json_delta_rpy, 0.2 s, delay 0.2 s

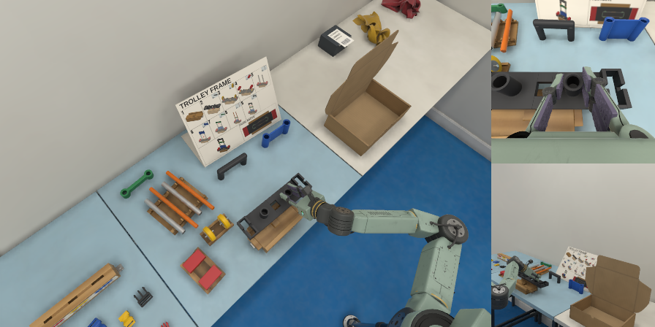R 748 -105 113, 79 -4 -62, -4 -100 0, 31. Base. Camera 574 311 1142, 32 -33 -89, -68 -74 3

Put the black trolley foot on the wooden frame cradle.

{"arm": {"position": {"x": -4.7, "y": 3.2, "z": 0.5}, "rotation": {"roll": -0.3, "pitch": -0.2, "yaw": 0.6}, "grip": 0.16}}
